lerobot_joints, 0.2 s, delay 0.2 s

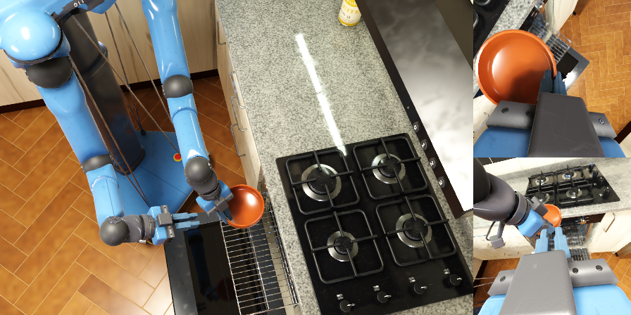R joints 34 13 109 66 -97 -57, 553 -288 1120, 60 69 -40, 75 -66 0, 14. L joints -43 42 65 -15 -83 23, 607 -201 1020, 45 -8 -89, -30 -95 -7, 6. Torso joints 749. Camera 853 -567 2338, -22 38 -90, 85 53 2
{"right_j1.pos": 33.9, "right_j2.pos": 13.2, "right_j3.pos": 109.5, "right_j4.pos": 66.4, "right_j5.pos": -96.7, "right_j6.pos": -57.4, "right_grip.pos": 15, "left_j1.pos": -43.2, "left_j2.pos": 41.6, "left_j3.pos": 64.6, "left_j4.pos": -14.7, "left_j5.pos": -83.1, "left_j6.pos": 23.3, "left_grip.pos": 7, "t1.pos": 749.1}

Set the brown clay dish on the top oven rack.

{"right_j1.pos": 33.8, "right_j2.pos": 13.3, "right_j3.pos": 109.8, "right_j4.pos": 66.4, "right_j5.pos": -96.8, "right_j6.pos": -57.0, "right_grip.pos": 15, "left_j1.pos": -43.2, "left_j2.pos": 41.7, "left_j3.pos": 64.9, "left_j4.pos": -14.9, "left_j5.pos": -83.6, "left_j6.pos": 23.2, "left_grip.pos": 0, "t1.pos": 734.9}
